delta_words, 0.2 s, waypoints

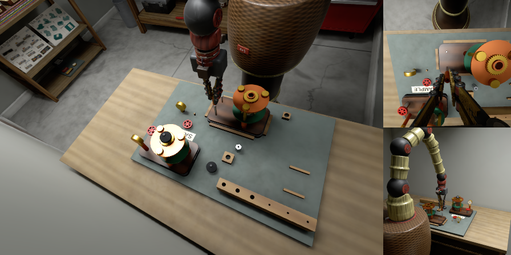R -17 504 412, 0 100 0, 90 0 -43, 13. Base. Camera 668, -16 85 50, 98 19 0

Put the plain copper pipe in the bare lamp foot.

R left 1 down 7 tipnear 1 close 5 B500500500
